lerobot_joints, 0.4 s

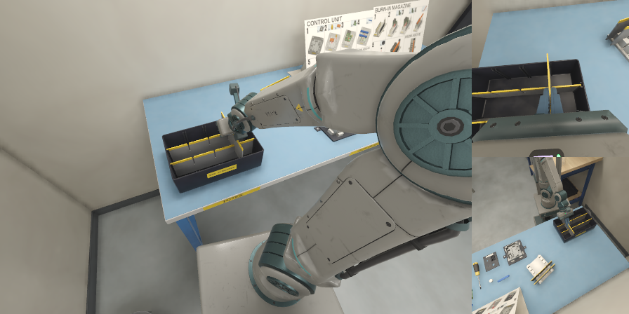R joints -50 -10 -41 139 153 -11 22, 471 52 108, 61 11 -78, 18 -98 0, 2. Torso joints 418. Camera -3 134 563, 61 -13 -78, -21 -98 0
{"j1.pos": -50.5, "j2.pos": -9.6, "j3.pos": -41.1, "j4.pos": 139.2, "j5.pos": 153.3, "j6.pos": -10.7, "j7.pos": 21.8, "grip.pos": 2, "t1.pos": 417.5}

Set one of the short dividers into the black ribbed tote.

{"j1.pos": -59.8, "j2.pos": -4.5, "j3.pos": -52.4, "j4.pos": 142.2, "j5.pos": 151.3, "j6.pos": -2.5, "j7.pos": 24.2, "grip.pos": 0, "t1.pos": 417.6}
